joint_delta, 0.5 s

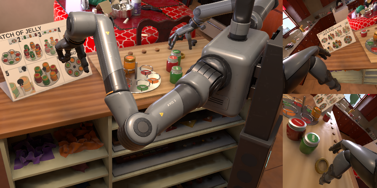R joints 105 116 -127 108 121 -34 -37, 471 -500 77, 0 -1 -100, 89 45 0, 93, tips 16 -8 123, 29 101 125, 6 102 124, -13 40 66. L joints 17 75 20 121 88 -90 29, 500 339 318, -3 -18 -98, -98 17 0, 95, tips 17 9 123, 29 -102 124, 6 -103 124, -13 -40 67. Torso joints 654. Base. Camera -218 1117 870, 42 -73 -54, -85 -52 4

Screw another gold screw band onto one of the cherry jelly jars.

R494461475454590502385501t500500500i500501500m500500500r500500500 L502501496499500501500500t500500500i500500500m500500500r500500499 B500500500
